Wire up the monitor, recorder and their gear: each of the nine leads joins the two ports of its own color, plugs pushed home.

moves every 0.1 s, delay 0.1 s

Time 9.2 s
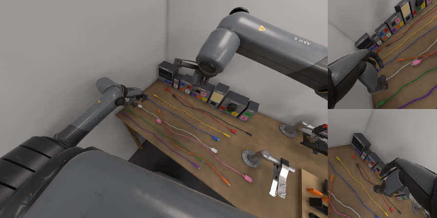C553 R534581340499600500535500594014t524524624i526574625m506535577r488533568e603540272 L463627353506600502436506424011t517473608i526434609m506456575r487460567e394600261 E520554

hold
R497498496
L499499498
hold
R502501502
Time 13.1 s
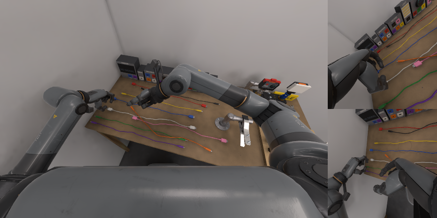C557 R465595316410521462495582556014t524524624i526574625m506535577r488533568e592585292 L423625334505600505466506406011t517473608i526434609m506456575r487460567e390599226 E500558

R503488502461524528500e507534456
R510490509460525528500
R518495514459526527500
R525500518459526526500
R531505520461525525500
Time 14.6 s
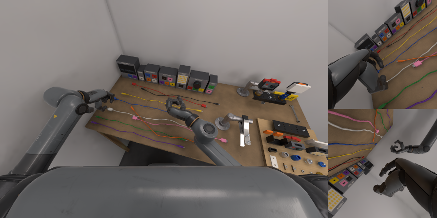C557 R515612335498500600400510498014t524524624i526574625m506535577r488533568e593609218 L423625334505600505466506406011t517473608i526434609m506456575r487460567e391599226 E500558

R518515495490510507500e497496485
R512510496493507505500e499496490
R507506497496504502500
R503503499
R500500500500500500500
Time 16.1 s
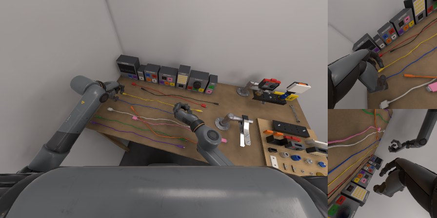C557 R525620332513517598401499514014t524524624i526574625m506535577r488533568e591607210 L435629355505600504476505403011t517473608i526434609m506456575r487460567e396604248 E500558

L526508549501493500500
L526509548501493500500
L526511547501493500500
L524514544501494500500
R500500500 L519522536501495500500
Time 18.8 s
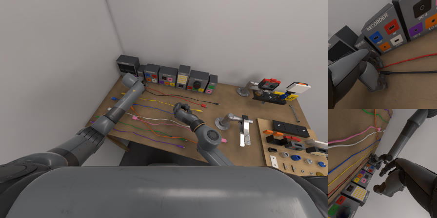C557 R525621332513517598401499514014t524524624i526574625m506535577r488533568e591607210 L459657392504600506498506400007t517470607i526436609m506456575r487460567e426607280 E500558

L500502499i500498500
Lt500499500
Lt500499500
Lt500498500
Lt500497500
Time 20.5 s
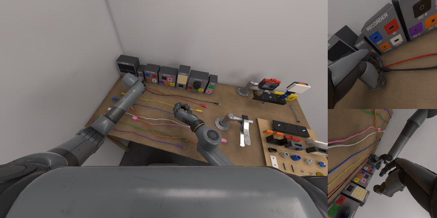C557 R525621332513517598401499514014t524524624i526574625m506535577r488533568e591607210 L459657392504600506498506400000t517461608i526435608m506456575r487460567e426607280 E500558

Lt500497500
hold
Lt500497500
Lt500500499i500501500m500500499r500500499
Lt501498498i500503500m500500497r500500497
Li500504500
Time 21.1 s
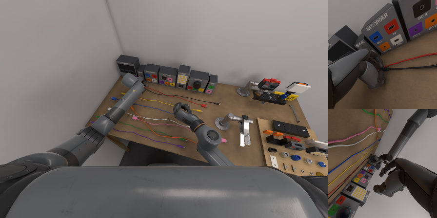C557 R525620332513517598401499514014t524524624i526574625m506535577r488533568e591607210 L459657391504600506498506400000t517458608i526435608m506456575r487460567e426607280 E500558

Lm500500497r500500497
Lt500498499i500503499m500500497r500500497
Lm500500497r500500497
Lm500500497r500500497
Lm500500497r500500497
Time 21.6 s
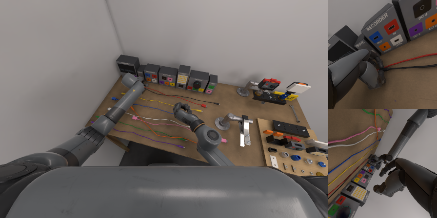C557 R525621332513517598401499514014t524524624i526574625m506535577r488533568e591607210 L459657392504600506498506400000t517458607i526436608m506456570r487460562e426607280 E500558

R499500501 L500499499t501496498i500504499m500500497r500499498
R497501503 L500493499t501493496i499508497m500500497r500499498
R494501506 L501484499500501500500t502491495i499510496m500500497
R489501510500499500500 L505471498500505500500r500499498
R483501514500497500500 L511464495500510501500t502490495m500499498
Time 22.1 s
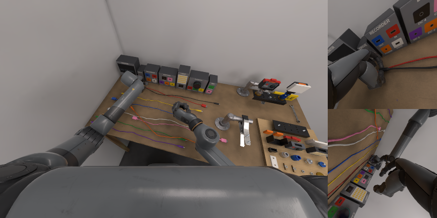C557 R523621334513517598401499513014t524524624i526574625m506535577r488533568e592607213 L460652391504600506497506400000t517457606i525437608m506456565r487459559e425607280 E500558

R478502520500497500500 L519469491499518501500r500499498
R475503524500497500500 L527478488499524500500
R473504526500497500500 L529483488499527500500
R472506526499496500500 L530487487499528500500
R473508526499496500500 L531491487499528500500
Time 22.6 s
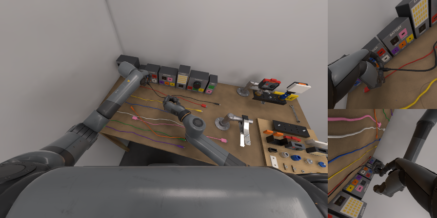C557 R509622346508517598400498508014t524524624i526574625m506535577r488533568e592612233 L472638386504600504459506409000t516457606i525437609m506455564r486457556e420604282 E500558

R475509526500496500500 L532495486499527499500
R479511524500496500500 L532496486499527499500
R482511521500497500500 L531499487499526500500
R487510516500498501500 L525500489499521500500
R492508510 L518500492500515499500
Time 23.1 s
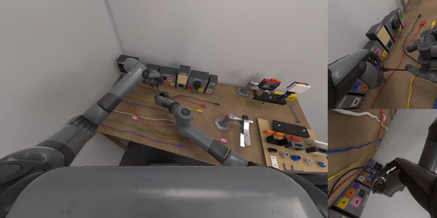C557 R497628360502517599400498502014t524524624i526574625m506535577r488533568e582616249 L489636378506600501420505440000t516457606i525437609m506455564r486457556e420599288 E500558

R496504505500499500500 L511500495500509499500
R498501502
L501500499
hold
L500500500
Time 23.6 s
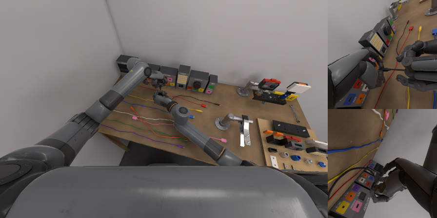C557 R495630362500517599400498501014t524524624i526574625m506535577r488533568e577618250 L493636376506600500414506449000t516457606i525437609m506455564r486457556e422597291 E500558

hold
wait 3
R500500504500498500500
R499501509500496500500
R499503513500496500500
R499504515500497500500
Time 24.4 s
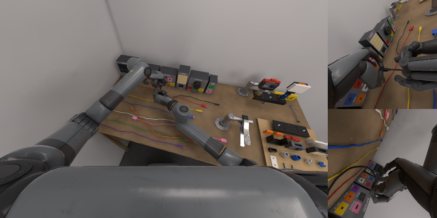C557 R495630364497517599400498498014t524524624i526574625m506535577r488533568e578617252 L493636377507600500414506449000t516457606i525437609m506455564r486457556e422597291 E500558

R499503511
R499502505
hold
hold
hold
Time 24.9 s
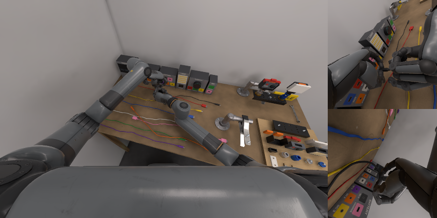C557 R494631368495517598400498495014t524524624i526574625m506535577r488533568e576617255 L493636377507600500414506449000t516457606i525437609m506455564r486457556e422597291 E500558

hold
R500499501
R499498501
hold
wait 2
Rt500515499i499493501
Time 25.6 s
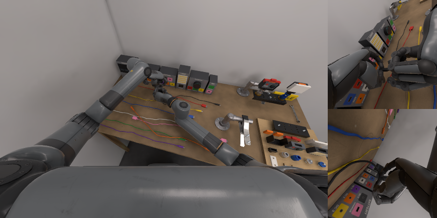C557 R494631369495517598400498495014t524524624i526574625m506535577r488533568e576617256 L493636376506600500414506449000t516456606i525437609m506455564r486457556e422597291 E500558

Rt501521497i499484496 Lt504491495i499510495
Ri499484496
Rt501511498i499484495
Rt501512496i499485493
Rt502515494i499486493
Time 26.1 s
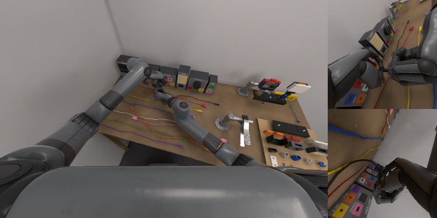C557 R494631369495517598400498495000t525541623i525557621m506535577r488533568e576617256 L493636376506600500414506449000t516457607i525438609m506455564r486457556e422597291 E500558

Rt502519492i499486493
Rt502521490i499486492
Rt502524488
Rt502525487
Rt503526486
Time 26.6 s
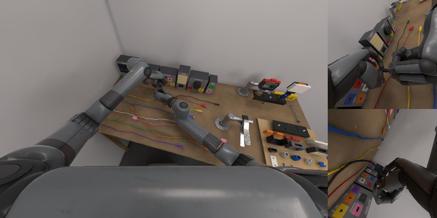C557 R494631369495517598400498495000t525545622i524555620m506535577r488533568e576617256 L493636377507600500414506449000t515457607i525438609m506455564r486457556e422597291 E500558

Rt502515492
Rt501505498
Rt501501500
Rt500501500 Lt505490494
hold
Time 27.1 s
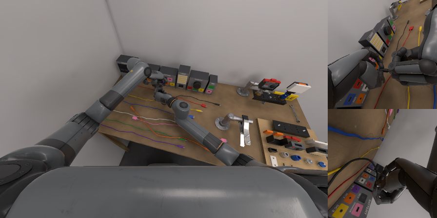C557 R494631369495517598400498495000t525541623i524552618m506535577r488533568e576617256 L493636377507600500414506449000t516457607i525438609m506455564r486457556e422597291 E500558

Rt500505498
hold
hold
hold
hold
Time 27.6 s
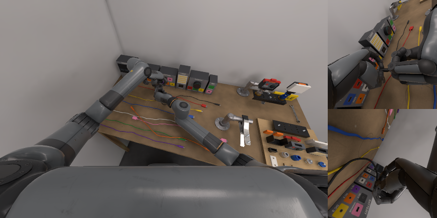C557 R494631369495517598400498495000t525539623i524549617m506535577r488533568e576617256 L493636376507600500414506449000t516457607i525438609m506455564r486457556e422597291 E500558

hold
Rt500486501i500506504
Ri501515506
hold
Ri501515504
Ri501514502
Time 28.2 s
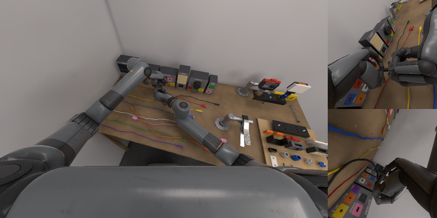C557 R494631369495517598400498495005t525526624i525561623m506535577r488533568e576617256 L493636376507600500414506449000t517457607i525438609m506455564r486457556e422597291 E500558

hold
hold
hold
hold
R500498494
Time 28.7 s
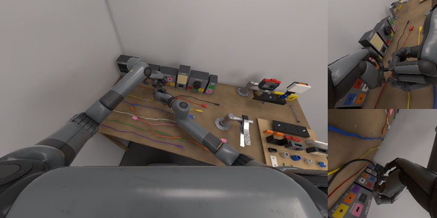C557 R494631369495517598400498495014t524525624i526575625m506535577r488533568e576617256 L493636376507600500414506449000t517457607i525438609m506455564r486457556e422597291 E500558

R501497489
R501497487
R501497488
R500497493
R500499498
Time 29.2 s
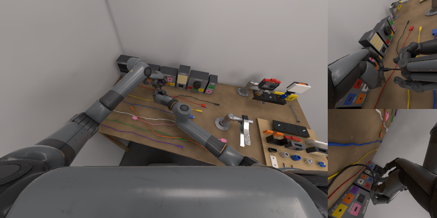C557 R494629363495517598400498495014t524524624i526575625m506535577r488533568e579617253 L493636377507600500414506449000t517457607i525438609m506455564r486457556e422597291 E500558

hold
hold
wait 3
R501501504500497500500
R502502508500494500500
R501503512500494500500
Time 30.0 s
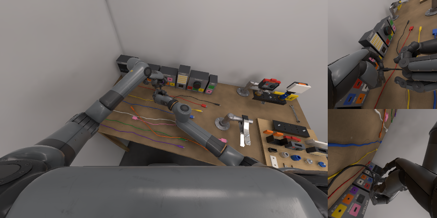C557 R494629364493517598400498493014t524525624i526575625m506535577r488533568e580616254 L493636377507600500414506449000t517457607i525438609m506455564r486457556e422597291 E500558

R500504514500495500500
R500503510
R500501504
hold
R500500500
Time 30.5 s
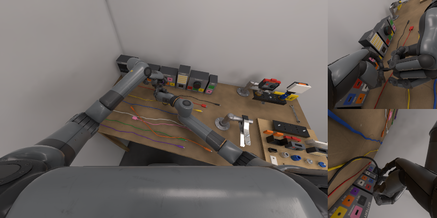C557 R494631369486517598401498486014t524525624i526575625m506535577r488533568e579615257 L493636376507600500414506449000t517457607i525438609m506455564r486457556e422597291 E500558

R500500500
hold
hold
Rt500512500i499491501
Rt501521497i499488499
Ri499484496
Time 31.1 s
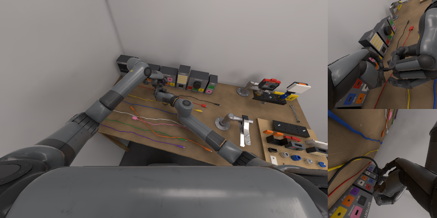C557 R494631369486517598401498486011t524526624i526574625m506535577r488533568e579616258 L493636376507600500414506449000t517457607i525438609m506455564r486457556e422597291 E500558

Rt501512497i499484495
Rt501514495i499485494 Lt505489493
Rt502516493i499486493
Rt502520491i499486493
Rt503522490i499486493
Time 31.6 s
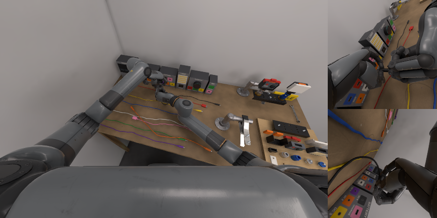C557 R494631369486517598401498486000t525541623i524556621m506535577r488533568e579615258 L493636376506600500414506449000t516457607i525438609m506455564r486457556e422597291 E500558

Rt503524488i499486492
Rt502514493i499486492
Rt501505498
Rt500502499i499486492
Rt500502499
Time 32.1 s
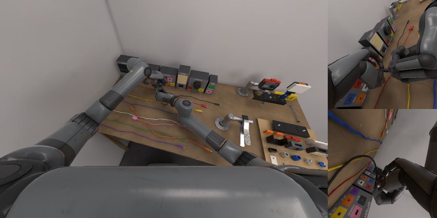C557 R494631369486517598401498486000t525544622i524553619m506535577r488533568e579615258 L493636377506600500414506449000t516457607i525438608m506455564r486457556e422597291 E500558

Rt500504499i499487492
Ri499487492
Ri499487491
hold
hold
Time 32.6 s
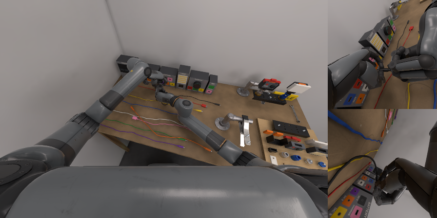C557 R494631369486517598401498486000t525538624i524548617m506535577r488533568e579615258 L493636377506600500414506449000t517457607i525438608m506455564r486457556e422597291 E500558

Ri499488492
hold
hold
Ri499489492
hold
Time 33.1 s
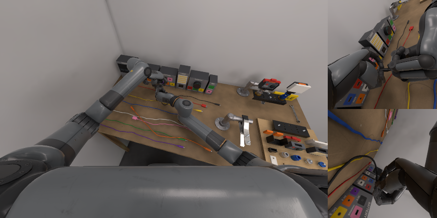C557 R494631369486517598401498486000t524537624i524547616m506535577r488533568e579615258 L493636377506600500414506449000t517457607i525438608m506455564r486457556e422597291 E500558

Rt501487500i501510505
Rt500487500i501515506
hold
Rt500495500i501515505
Ri501516504 Li499509496
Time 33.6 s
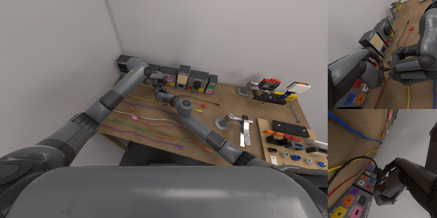C557 R494631369486517598401498486006t524525624i525561622m506535577r488533568e579616258 L493636376507600500414506449000t517457607i525438608m506455564r486457556e422597291 E500558

hold
Ri501507501
hold
hold
hold
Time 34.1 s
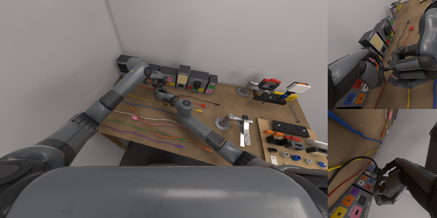C557 R494631369486517598401498486014t525524624i526575625m506535577r488533568e579616258 L493636376507600500414506449000t517457607i525438609m506455564r486457556e422597291 E500558

hold
R501498495
R502497489
R502497487
R501496488
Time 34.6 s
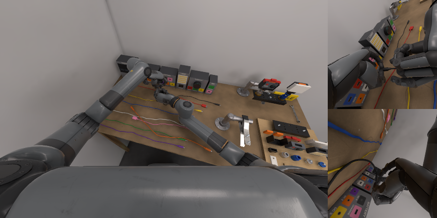C557 R495630366486517598401498486014t525524624i526575625m506535577r488533568e581615256 L493636376507600500414506449000t517457607i525438609m506455564r486457556e422597291 E500558

R501498493
hold
hold
hold
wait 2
R500501505502497500500
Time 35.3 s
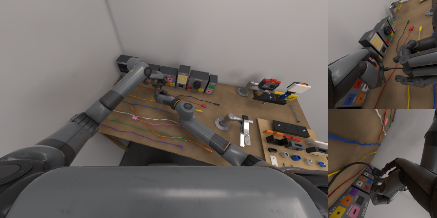C557 R495630364486517598401498486014t525524624i526575625m506535577r488533568e583615254 L493636376506600500414506449000t518457607i525438609m506455564r486457556e422597291 E500558

R500503510504494500500
R500505511503495500500
R499504510502497501500
R499502507
hold
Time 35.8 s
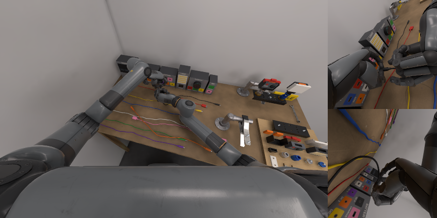C557 R495631368479512597402498479014t525524624i526575625m506535577r488533568e577617255 L493636376506600500414506449000t518457607i525438609m506455564r486457556e422597291 E500558

hold
hold
R502502499
R503505498
hold
hold
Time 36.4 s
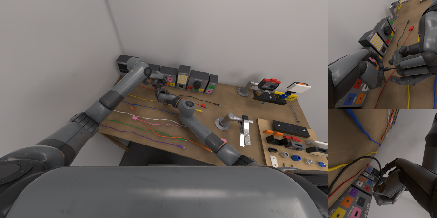C557 R495633368479512597402498479014t525524624i526575625m506535577r488533568e576617254 L493636376506600500414506449000t518457607i525438609m506455564r486457556e422597291 E500558

hold
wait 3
Rt500510500i499491500
Rt501521497i499485497
Ri499484496
Ri499485495
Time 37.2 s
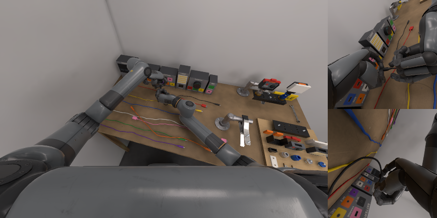C557 R495633368479512597402498479000t525537623i525564623m506535577r488533568e576617254 L493636376506600500414506449000t517457607i525438609m506455564r486457556e422597291 E500558

Rt500509498i499485494
Rt500512496i499486493
Rt501515495i499486493
Rt501518493
Rt501520492
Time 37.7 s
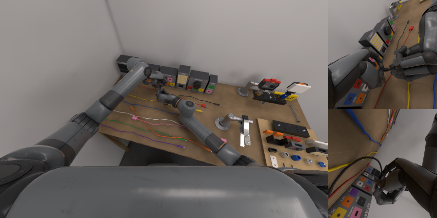C557 R496633368479512597402498479000t525542622i525559622m506535577r488533568e576617254 L493636376506600500414506449000t517457607i525438609m506455564r486457556e422597291 E500558

Rt502522490
Rt502523489i499485493
Rt502523488
Rt502524487i499485494
Rt502523486
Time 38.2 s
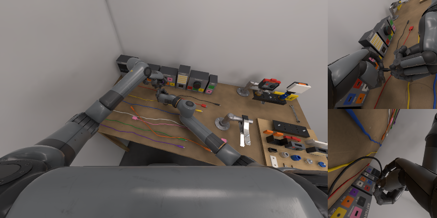C557 R496633368479512597402498479000t525544622i525560622m506535577r488533568e576617254 L493636376507600500414506449000t517457607i525438609m506455564r486457556e422597291 E500558

hold
Rt502523485
Ri499485493
Rt502524486
Rt502525487
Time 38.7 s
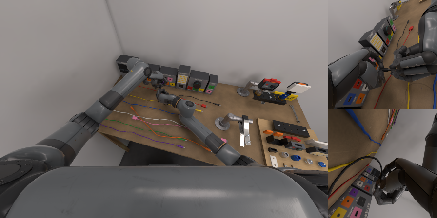C557 R495632368479512597402498479000t525543621i525559621m506535577r488533568e576617254 L493636376507600500414506449000t517457607i525438609m506455564r486457556e422597291 E500558

Rt502523490
Rt501520493
Rt501517495
Rt499500499i500505502
Rt501487499i501513502
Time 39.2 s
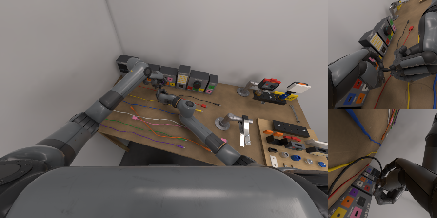C557 R495633368479512597402498479000t525545623i525562622m506535577r488533568e576617254 L493636376507600500414506449000t516457607i525438609m506455564r486457556e422597291 E500558

Rt503493496
Rt503492495
Rt499487501
Rt497488504
hold
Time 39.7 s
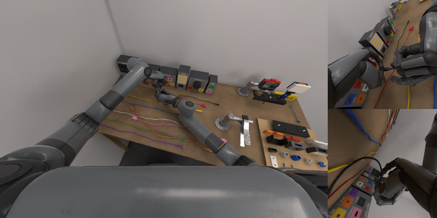C557 R495633368479512597402498479007t527531620i526574624m506535577r488533568e576617254 L493636376507600500414506449000t517457607i525438609m506455564r486457556e422597291 E500558

hold
Rt500499501
hold
hold
R501499495
R502497489
